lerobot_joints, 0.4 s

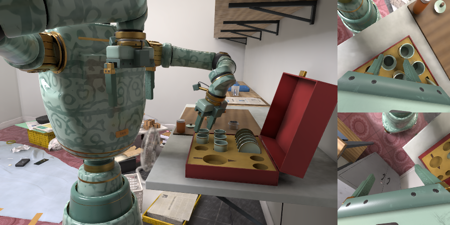R joints 110 43 -82 124 -116 122 -139, 384 -156 260, 0 0 -100, 0 100 0, 110. L joints 91 47 -95 114 139 -120 92, 366 220 94, -38 11 -92, 28 96 0, 55. Torso joints 288. Base. Camera 823 -562 362, -61 76 -23, 78 63 1
{"right_j1.pos": 110.5, "right_j2.pos": 43.1, "right_j3.pos": -81.6, "right_j4.pos": 124.3, "right_j5.pos": -116.3, "right_j6.pos": 122.1, "right_j7.pos": -139.1, "right_grip.pos": 100, "left_j1.pos": 91.0, "left_j2.pos": 46.8, "left_j3.pos": -95.0, "left_j4.pos": 113.8, "left_j5.pos": 138.9, "left_j6.pos": -119.6, "left_j7.pos": 92.0, "left_grip.pos": 50, "t1.pos": 287.9, "forward.pos": 0.0, "left.pos": 0.0, "turn_left.pos": 0.0}

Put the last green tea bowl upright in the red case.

{"right_j1.pos": 110.5, "right_j2.pos": 43.1, "right_j3.pos": -81.6, "right_j4.pos": 124.4, "right_j5.pos": -116.3, "right_j6.pos": 122.1, "right_j7.pos": -139.1, "right_grip.pos": 100, "left_j1.pos": 90.9, "left_j2.pos": 64.0, "left_j3.pos": -95.3, "left_j4.pos": 120.6, "left_j5.pos": 138.3, "left_j6.pos": -122.2, "left_j7.pos": 83.1, "left_grip.pos": 53, "t1.pos": 287.8, "forward.pos": 0.1, "left.pos": -0.1, "turn_left.pos": 0.0}
